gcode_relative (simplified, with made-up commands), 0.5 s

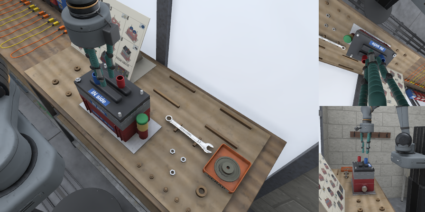R 377 23 1122, 1 0 -100, -95 31 -1, 29. Base. Camera 155 -365 1560, 46 37 -81, 65 -76 2

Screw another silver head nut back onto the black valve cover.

G91 G1 X19.0 Y-110.0 Z-32.6 A0.1 B0.6 C27.7 S28.7
